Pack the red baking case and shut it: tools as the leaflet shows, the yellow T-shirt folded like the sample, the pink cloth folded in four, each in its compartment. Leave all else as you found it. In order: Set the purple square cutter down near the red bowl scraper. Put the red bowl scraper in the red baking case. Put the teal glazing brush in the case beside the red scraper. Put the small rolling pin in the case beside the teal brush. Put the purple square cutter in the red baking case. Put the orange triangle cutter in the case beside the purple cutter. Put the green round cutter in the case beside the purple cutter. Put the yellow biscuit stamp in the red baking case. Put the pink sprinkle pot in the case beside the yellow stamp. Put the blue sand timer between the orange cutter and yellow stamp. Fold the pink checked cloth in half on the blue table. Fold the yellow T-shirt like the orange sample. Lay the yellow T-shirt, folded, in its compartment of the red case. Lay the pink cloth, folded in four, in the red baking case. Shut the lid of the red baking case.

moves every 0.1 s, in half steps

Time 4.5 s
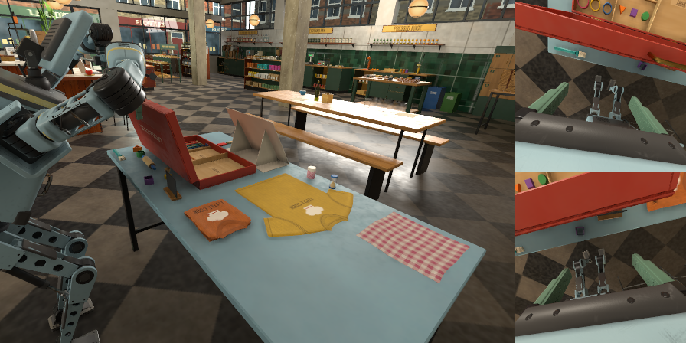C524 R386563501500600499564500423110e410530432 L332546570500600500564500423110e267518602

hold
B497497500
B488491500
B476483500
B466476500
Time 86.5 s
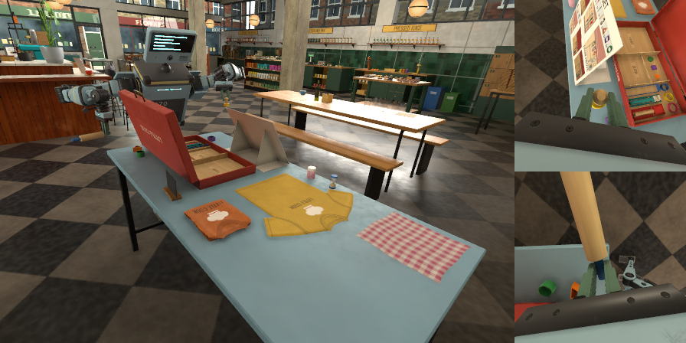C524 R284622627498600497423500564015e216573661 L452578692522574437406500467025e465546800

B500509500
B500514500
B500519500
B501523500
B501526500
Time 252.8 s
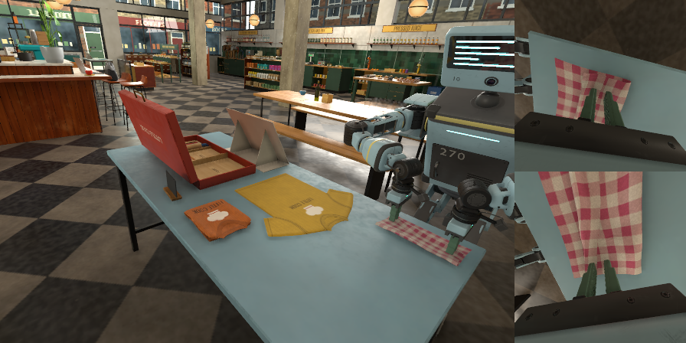C524 R638645466505600505424507436015e612581536 L665645421506600505423508436015e733575392

R500506500 L496506496
L496506497
R500502500 L499504498
R500504500
L500504500
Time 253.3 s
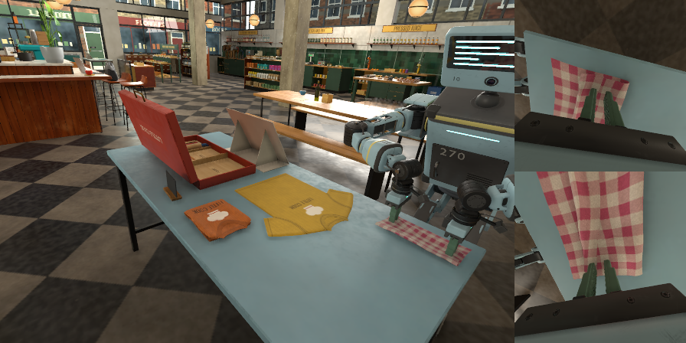C524 R638646466505600505424507436015e613581536 L665646420506600505423507436015e733575393

R500502500
R500502500 L500504500
hold
R501504502500500500506 L501502502500500500509
R504504503 L504502503
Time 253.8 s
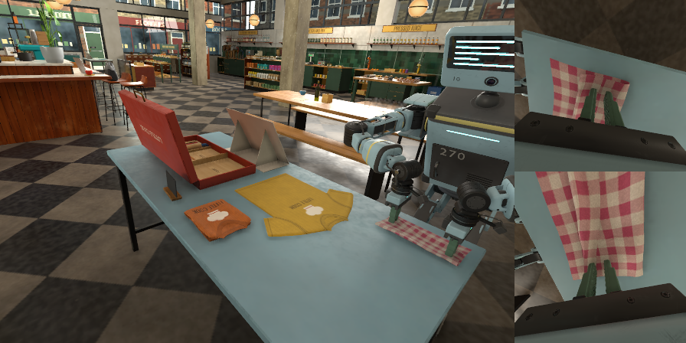C524 R638646466505600505424507436019e613582536 L665647421506600505423507436021e733576393

R504502503500500500508 L507504505500500500512
R506502504 L507502505
R506502504500500500506 L508502507500500500509
R504502504 L508502507
R504502504500500500506 L507502505500500500508
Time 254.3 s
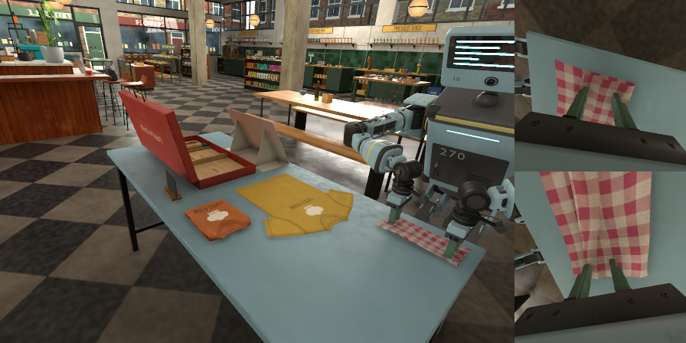C524 R639647467505600505424507436033e613582536 L667647422506600504423507436042e734576392

R505504506 L507504505
R505504506500500500506 L508504507500500500509
R505502506 L508502507
R504502504502500499505 L507502505502500499508
R504502504 L507502505
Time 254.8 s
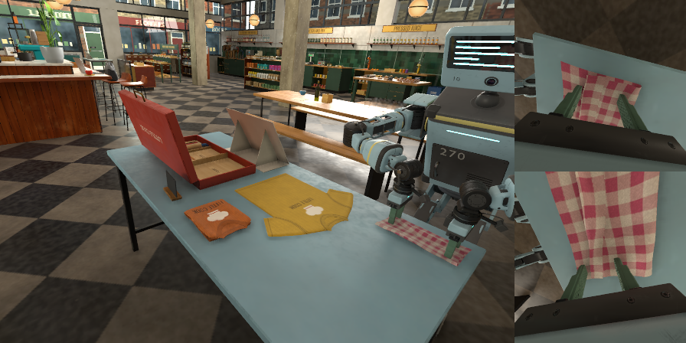C524 R641647468505600504424507436050e612582537 L669647424505600505423507436067e735576391

R504504504502500499506 L507502505500500500509
R504502504 L508502507
R504502504499500498506 L508502507499500498508
R507502505 L508502507
R504502504 L507502505502500499500
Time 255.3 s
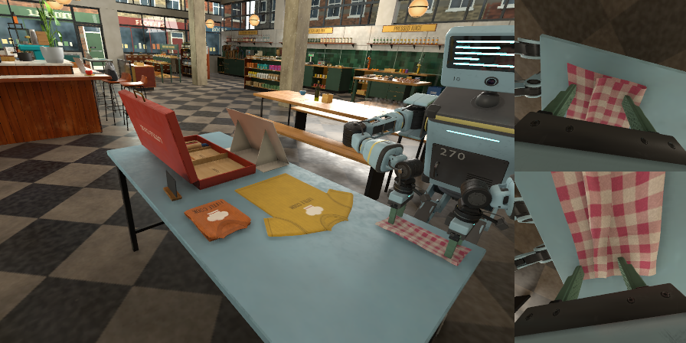C524 R642647469505600504424507436062e612583538 L671647426505600504423506436084e736576391

R504502503
R503502501502500499500
hold
R500502500
R500500500500500500497 L501500502500500500495
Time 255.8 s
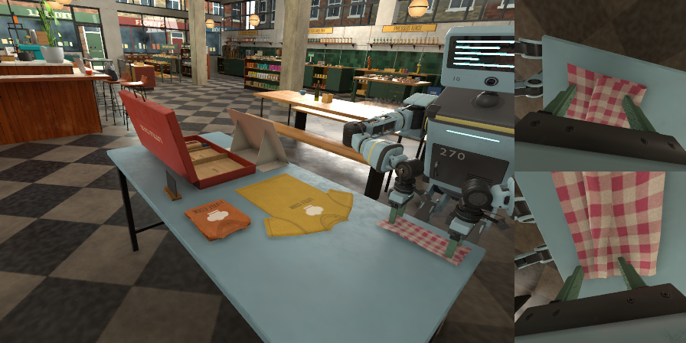C524 R642647470505600504424507436062e612583538 L671647426505600504423507436084e736576391

R500494500 L500494500
R497486499498500501494 L497486499500500500489
R495480494497502504500 L494480496498500501500
R493480490497502504476 L493480495496500502465
R489488483497500504500 L487486491496500504500
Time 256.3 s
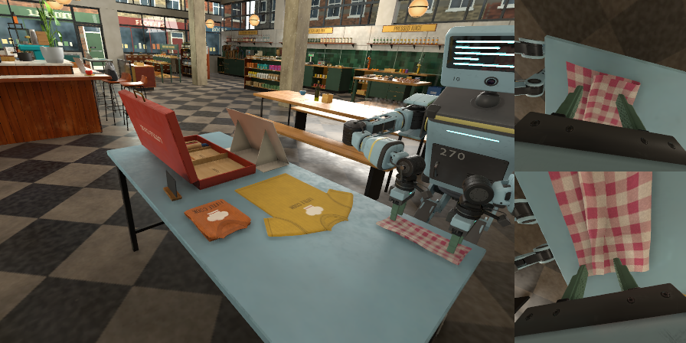C524 R642643468503600503423504436040e612581538 L671644425504600503423505436054e736574391

R485496479496500504477 L480494488496500506464
R486502480 L482502487497500504500
R487506487497500504500 L487508491496500502500
R494512492 L493512495
R499514498 L496512497
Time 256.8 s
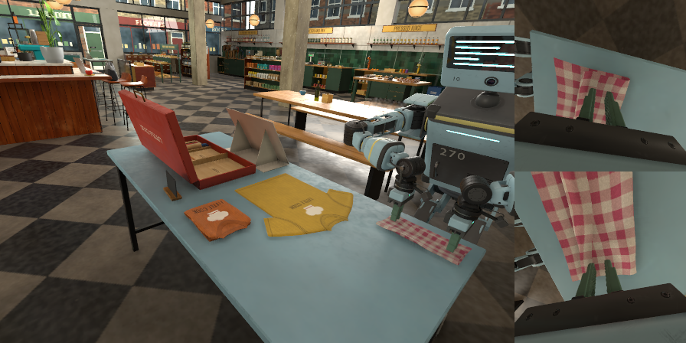C524 R638644464500600500423500436017e612581536 L667644423501600500423501436018e735575391

R500510500 L499508498
L500504500
hold
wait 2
R500502500 L500502500
hold
